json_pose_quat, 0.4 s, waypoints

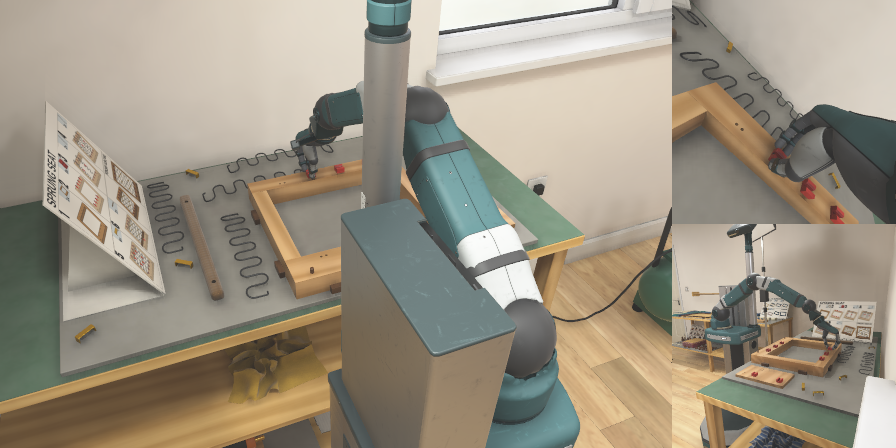R 19 730 78, 1 2 -100, -6 100 2, 15, tips 15 32 124, 21 63 125, 4 61 125. Base. Camera -349 -416 830, 28 74 -61, 93 -36 -1
{"arm": {"position": [0.019, 0.730, 0.078], "rotation": [0.007, -0.028, 1.000, 0.008], "gripper": 0.015, "thumb": [0.015, 0.032, 0.124], "index": [0.021, 0.063, 0.125], "middle": [0.004, 0.061, 0.125]}, "base": [0.000, 0.000, 0.000]}

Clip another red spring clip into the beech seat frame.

{"arm": {"position": [0.019, 0.730, 0.069], "rotation": [0.011, -0.033, 0.999, 0.006], "gripper": 0.000, "thumb": [0.018, 0.057, 0.114], "index": [0.020, 0.048, 0.120], "middle": [0.005, 0.052, 0.120]}}
